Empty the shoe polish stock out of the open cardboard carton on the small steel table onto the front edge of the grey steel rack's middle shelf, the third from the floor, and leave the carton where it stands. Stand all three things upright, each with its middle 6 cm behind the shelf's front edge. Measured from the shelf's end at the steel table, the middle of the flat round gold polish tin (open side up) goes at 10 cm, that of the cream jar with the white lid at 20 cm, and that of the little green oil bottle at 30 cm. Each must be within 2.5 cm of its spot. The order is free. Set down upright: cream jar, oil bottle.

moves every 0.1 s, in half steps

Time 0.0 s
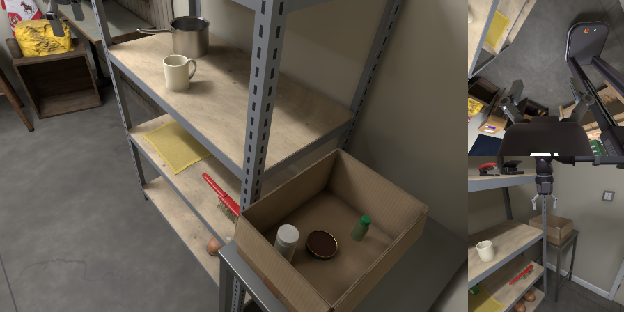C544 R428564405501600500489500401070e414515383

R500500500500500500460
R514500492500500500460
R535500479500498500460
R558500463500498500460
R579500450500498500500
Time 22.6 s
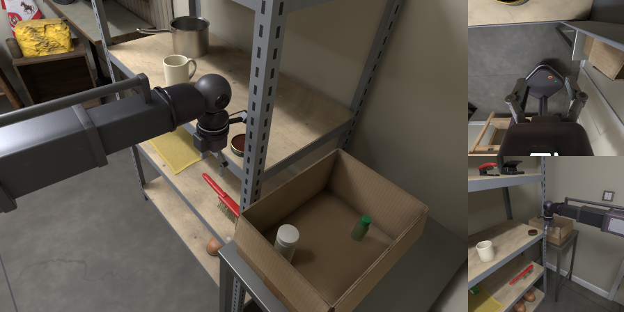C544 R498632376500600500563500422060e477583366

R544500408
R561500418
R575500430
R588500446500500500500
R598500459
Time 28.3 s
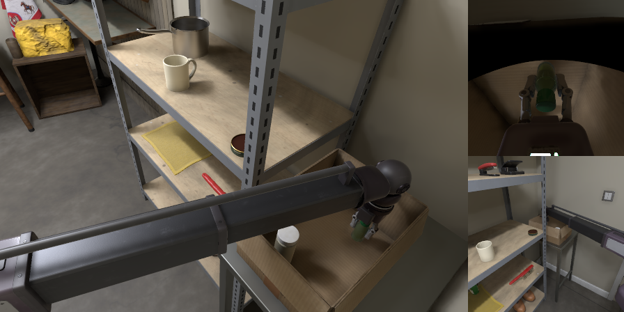C544 R592668360500600500563500422031e568619353

hold
hold
R500496500
R500488500e500488500
R500476500e500476500
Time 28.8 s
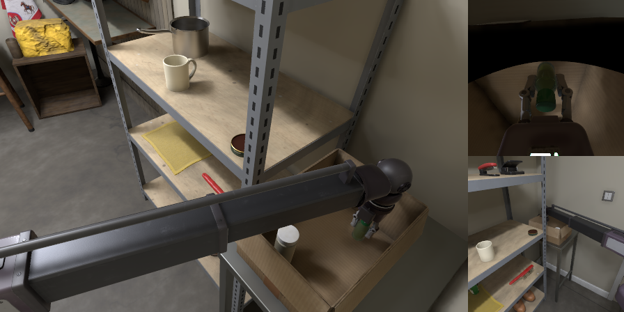C544 R592666360500600500563500422031e568618353

R500464500e500464500
R500452500e500458500
R500442500e500456500
R500440500e500454500
R500442500e500456500
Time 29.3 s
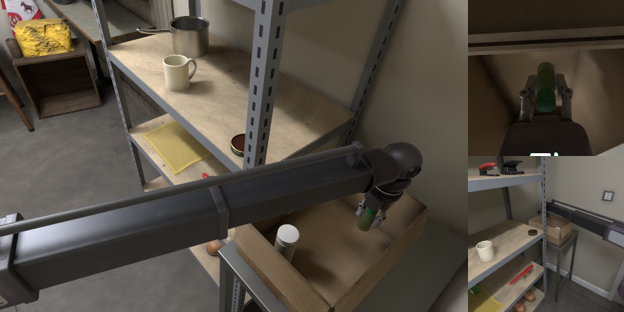C544 R592655360500600500563500422031e568607353

R500440500e500456500
R500442500e500456500
R500440500e500456500
R500442500e500456500
R500442500e500456500
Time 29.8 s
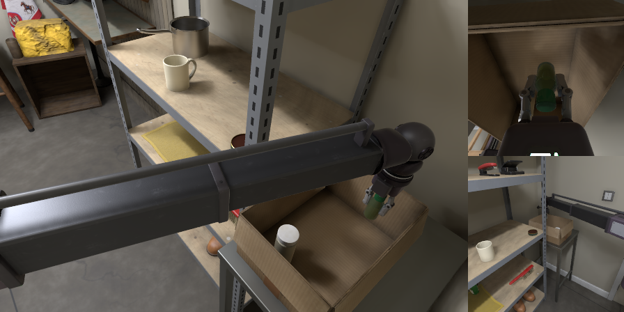C544 R592642360500600500563500422031e568595353

R498442501e500456500
R498442501e500456500
R500442500e500456500
R500442500e502456499
R500450500e502456499
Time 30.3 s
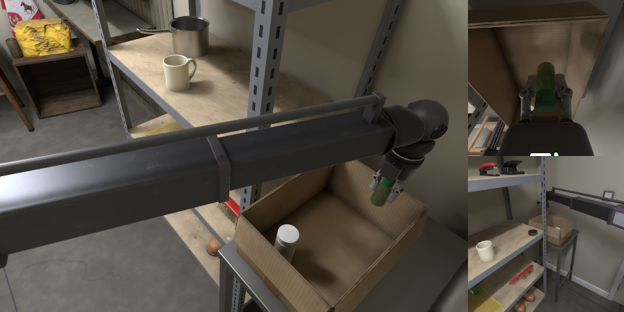C544 R592630360500600500563500422031e568582353

R500460500e500462500
R500478500e500478500
hold
hold
hold
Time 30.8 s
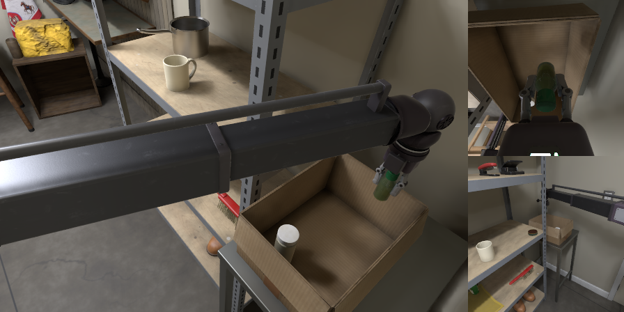C544 R592626360500600500563500422031e568577353

hold
R476500495
R448500489
R418498485
R401498481
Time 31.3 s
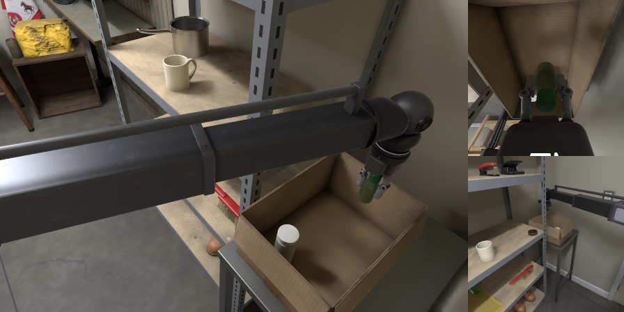C544 R580626358500600500563500422031e558577351

R393500482
R391500483
R392500487
R393500488
R391500494
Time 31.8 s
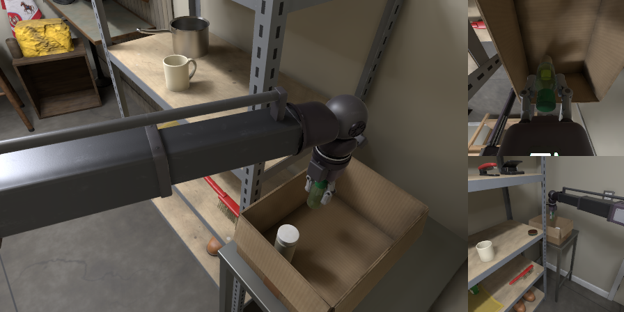C544 R550626354500600500563500422031e529577346

R391500498
R392500502
R393500508
R392500517
R396500526
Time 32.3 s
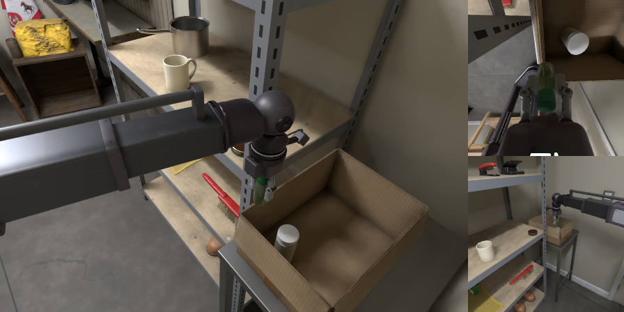C544 R521626356501600500563500422031e501577346

R402500541
R409500553
R421500570
R433500584
R446500594
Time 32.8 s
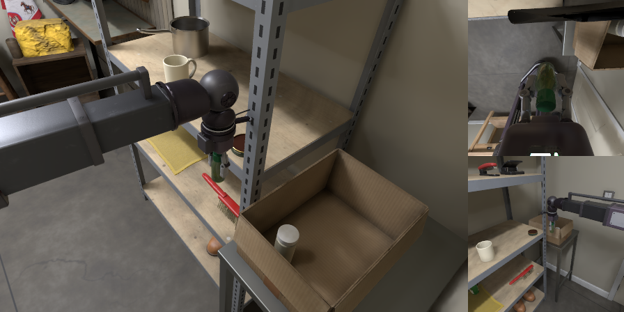C544 R499626374500600500563500422031e479577359

R457500598
R465500602
R471500606
R477500605
R481500605
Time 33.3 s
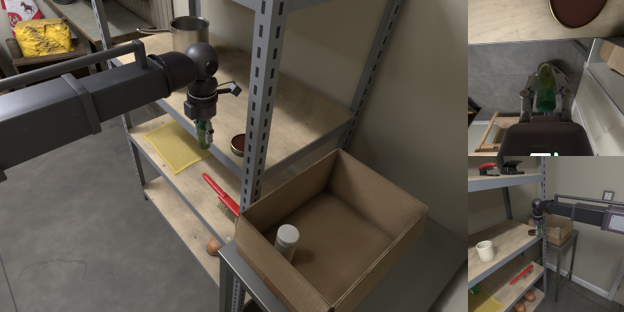C544 R491626402500600500563500422031e472577383

R484500606
R487500608
R489500609
R491500608
R494500600
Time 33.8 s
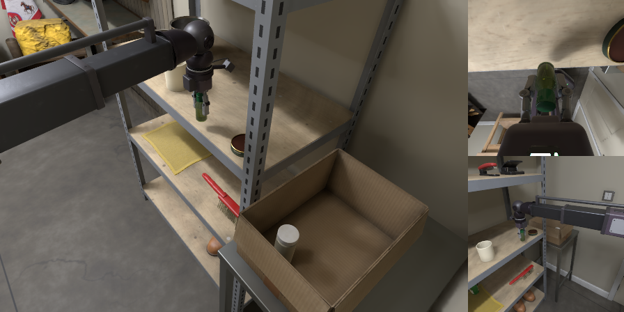C544 R487626431500600500563500422031e470577410

R496500588
R496500569
R497500549
R499500524
hold
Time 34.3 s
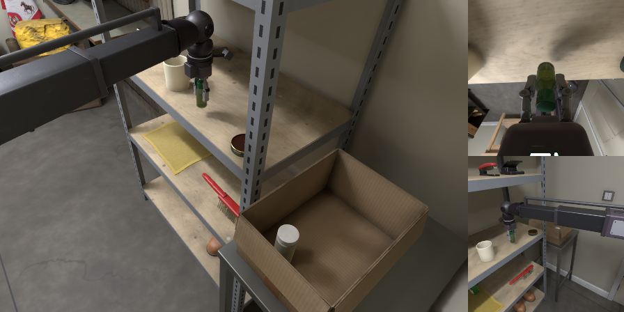C544 R487626445500600500563500422031e470577426

R500500500
hold
hold
R500510500e500510500
R499524498e500526500
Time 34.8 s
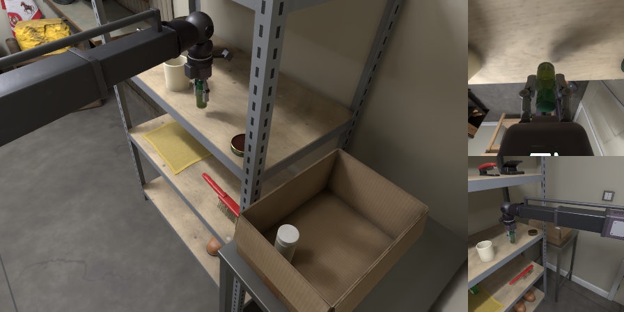C544 R487627445500600500563500422031e470578426

R500536500e500536500
R500532500e501534502
R502518499e501520502
hold
R500500500
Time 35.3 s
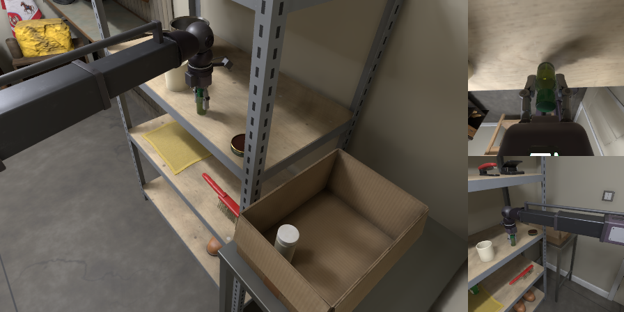C544 R487633445500600500563500422031e470584426

R500500500
hold
R500500500500500500539
hold
hold
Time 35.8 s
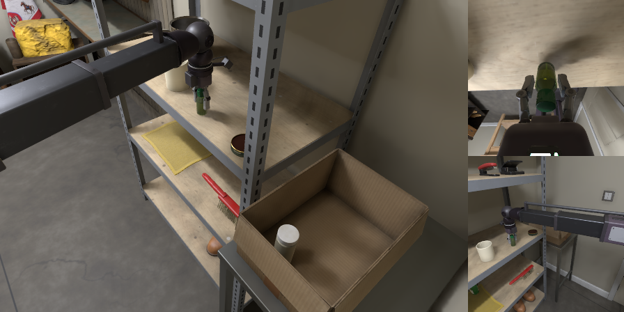C544 R487632445500600500563500422043e470584426

hold
hold
hold
hold
hold
R487500484
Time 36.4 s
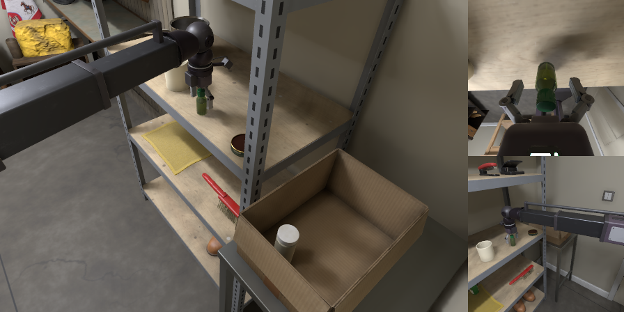C544 R487632445500600500563500422070e470584426

R472500464
R467500438
R473500420
R484500409
R496500408
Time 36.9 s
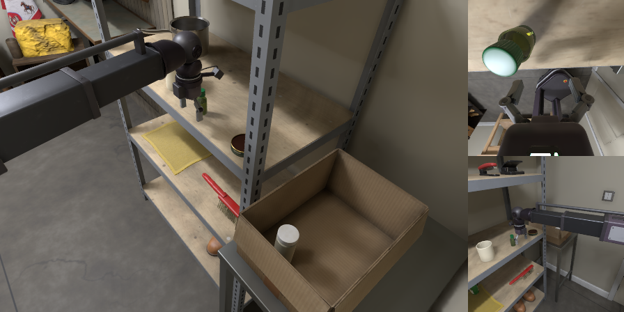C544 R480633428500600500563500422070e463584409

R509500407498496501500
R515500407498488501500
R520500409500478500500
R525500409500468500500
R530500411500464500500
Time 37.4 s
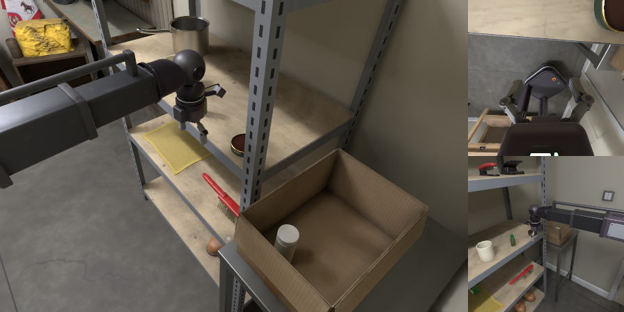C544 R484633403500600500574500433070e466584386

R533500413500464500500
R535500414500464500500
R539500417499464498500
R544500419499464498500
R549500421500464500500
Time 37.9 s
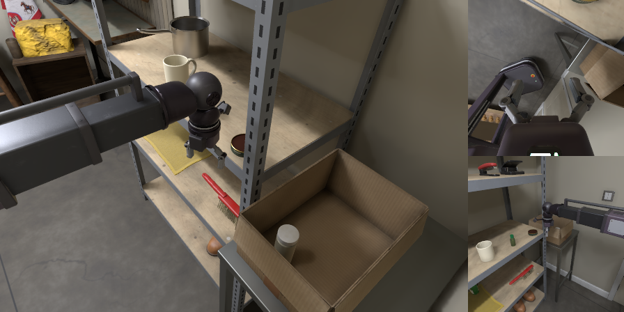C544 R494633380500600500592500461070e473584366

R555500425500464500500
R559500428498462501500
R563500432497462499500
R569500436499464498500
R573500441500464500500
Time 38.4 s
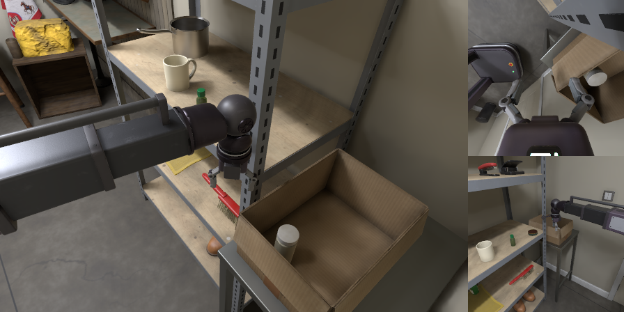C544 R511633361500600500600500495070e488584350

R575500445500464500500
R579500450500464500500
R581500455500464500500
R578500463500466500500
R570500471499470498500
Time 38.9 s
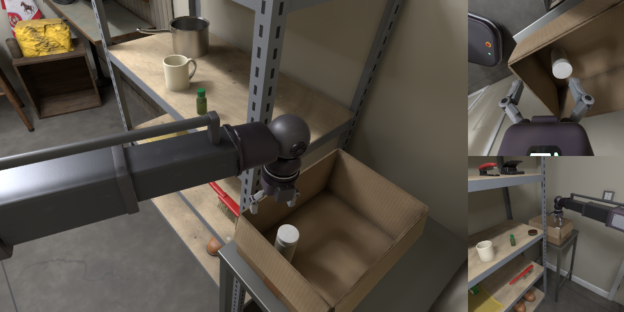C544 R532633348499600500596501527070e508584340

R555500477499476498500
R540500486500484500500
R521500493500492500500
hold
hold
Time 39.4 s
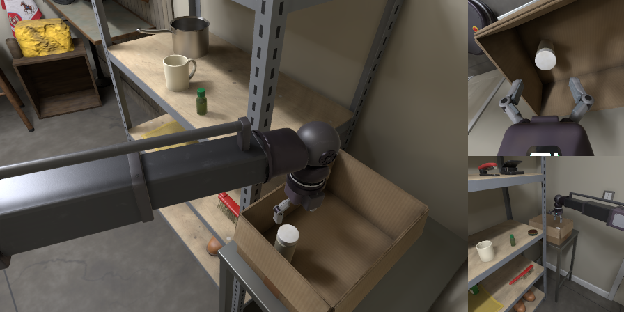C544 R541633345500600500592500540070e517584337

hold
hold
R500510500e500510500
R500526500e500526500
R500542500e500540500
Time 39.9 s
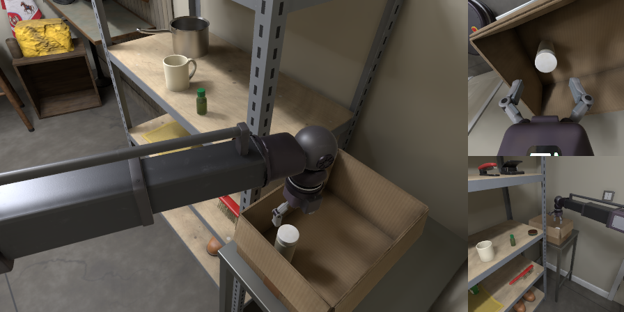C544 R541636345500600500592500540070e517586337

R500552500e500544500
R500552500e500546500
R500546500e500544500
R500532500e500532500
hold
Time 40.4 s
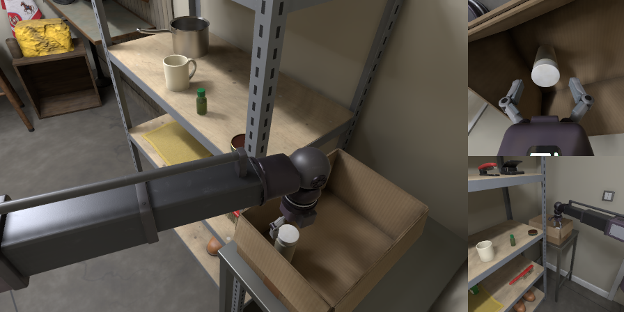C544 R541647345500600500592500540070e517598337

hold
hold
hold
hold
R500508500e500508500
R500522500e500522500
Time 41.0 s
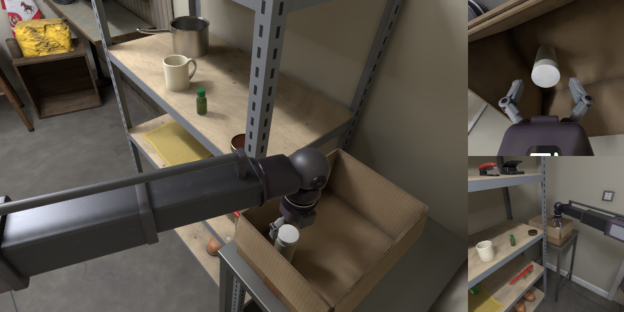C544 R541648345500600500592500540070e517598337

R500540500e500536500
R500548500e500544500
R500550500e500546500
R500542500e500542500
R500526500e500526500
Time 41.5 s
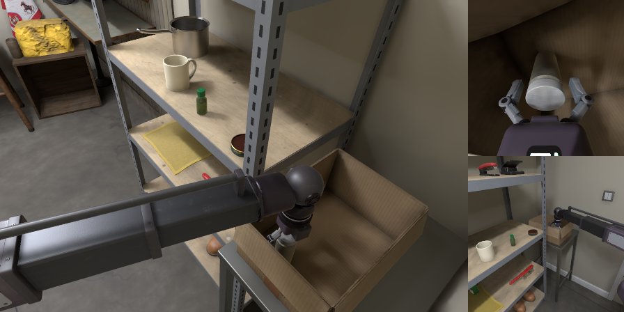C544 R541659345500600500592500540070e517610337

hold
hold
hold
hold
R502500499500500500468
hold
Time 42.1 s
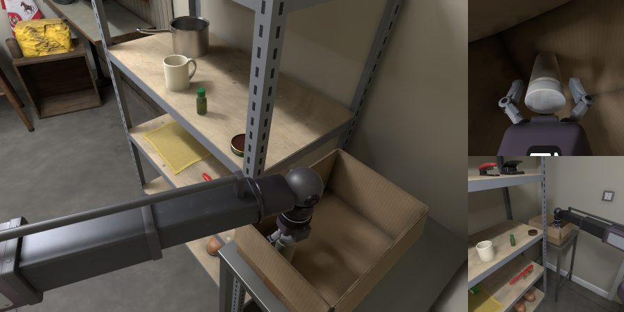C544 R541659345500600500592500540069e517611337

R500500500
hold
hold
hold
hold
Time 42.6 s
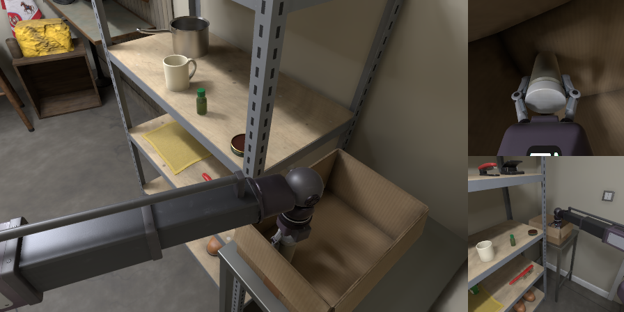C544 R541659345500600500592500540047e517611337

hold
R500496500
R500488500e500488500
R500476500e500476500
R500464500e500464500
R500452500e500458500
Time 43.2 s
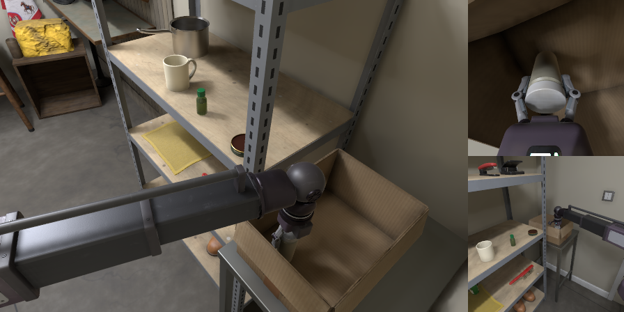C544 R541655345500600500592500540047e517606337

R500442500e500454500
R499438498e500454500
R500442500e500456500
R500440500e500456500
R500442500e500456500
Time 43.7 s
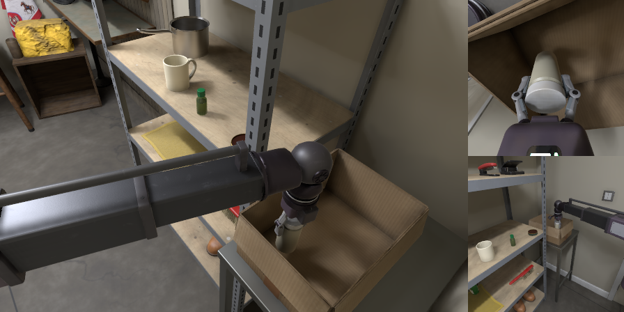C544 R541642345500600500592500540047e517593337

R500440500e500456500
R500442500e500456500
R500440500e500456500
R500442500e500456500
R500440500e500456500
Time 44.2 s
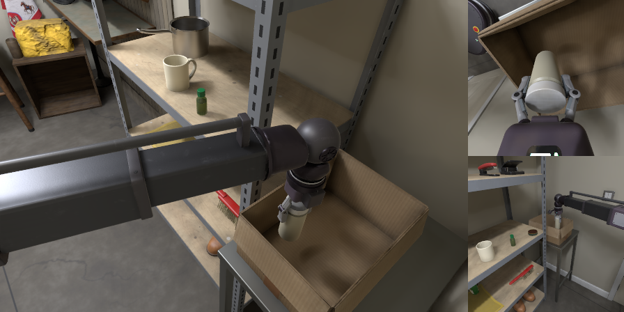C544 R541630345500600500592500540047e517581337

R500440500e500456500
R500442500e500456500
R499448498e499456498
R499460498e499462498
R500476500e500478500
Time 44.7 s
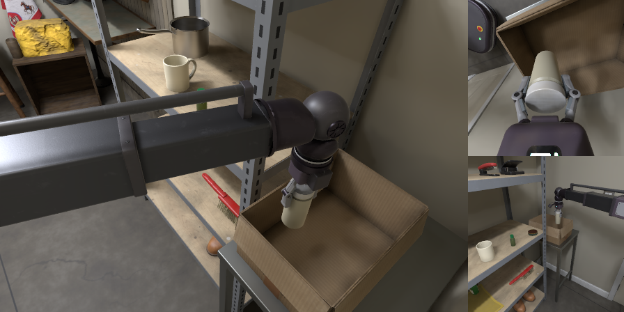C544 R541618344500600500592500540047e517569337

Re500494500
hold
hold
hold
R481500506500508500500
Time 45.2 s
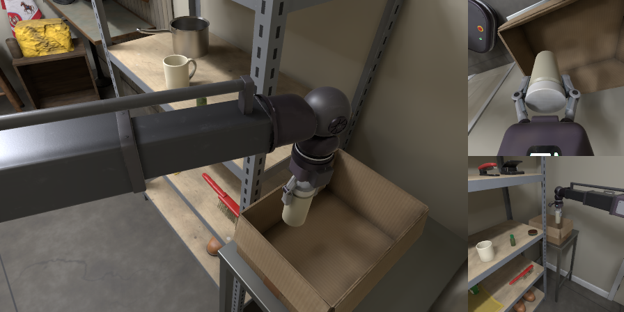C544 R541617345500600500592500539047e517568337

R458500513500516500500
R436500523500526500500
R424500532500532500500
R419500540500536500500
R421498544500536500500
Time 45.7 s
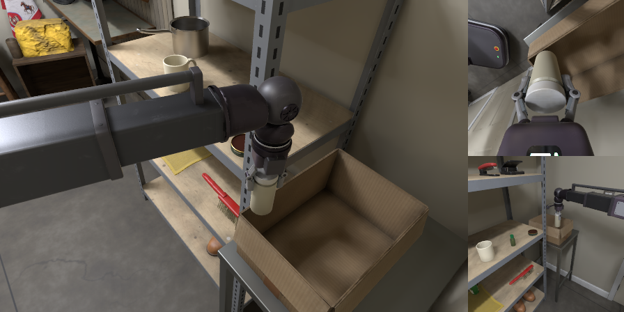C544 R522617353500600500599500513047e501568342

R424498547500536500500
R428500550500536500500
R430500555500536500500
R434500560501536502500
R444500567501536502500
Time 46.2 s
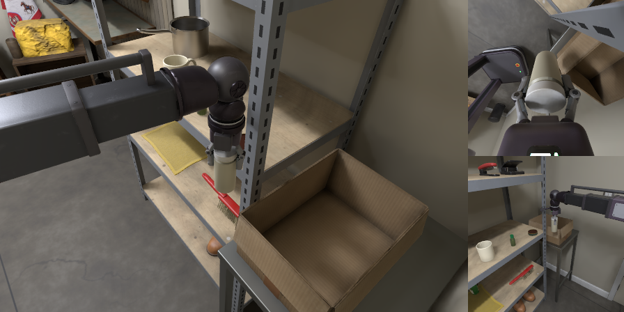C544 R503617367500600500598500479047e482568354

R456500575500536500500
R468500583500536500500
R477500585500536500500
R489500587500536500500
R496500588501536502500
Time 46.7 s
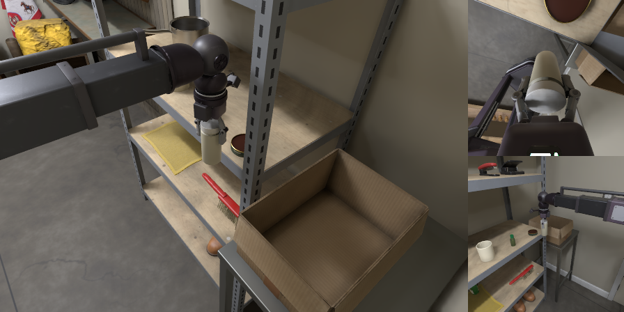C544 R496617390500600500586499448047e476568373

R502500588501536502500
R507500588500536500500
R513498588500536500500
R515500587502534499500
R516500580502522499500
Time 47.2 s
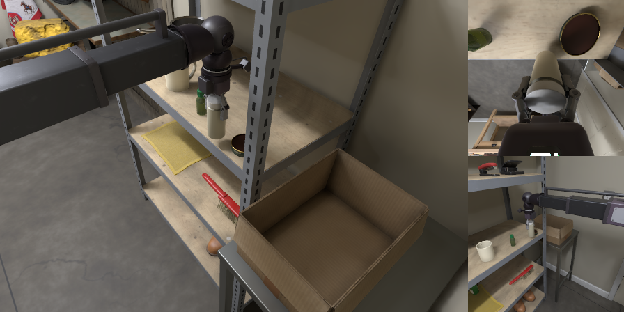C544 R499617414500600500565500424047e480568395

R515500572500510500500
R514498555500504500500
R510498539
R506498519
hold
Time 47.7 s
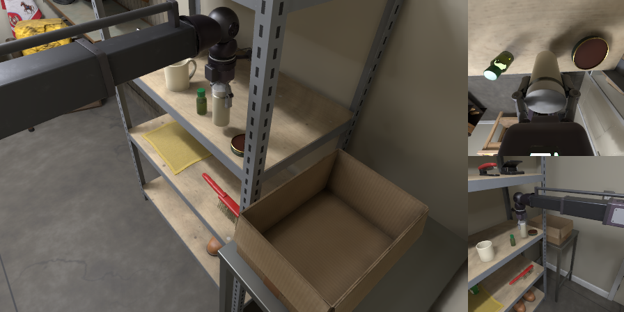C544 R502617425500600500563500422047e483568408

hold
R499500498
hold
R500510500e500512500
R500524500e500526500
R500536500e500536500
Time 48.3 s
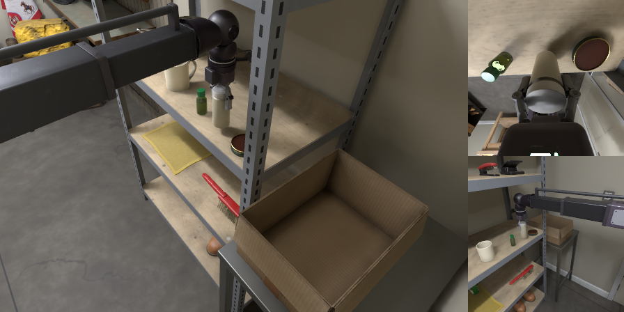C544 R502619425500600500563500422047e483570408

R500534500e500536500
R500520500e500522500
Re500508500
hold
R500500500
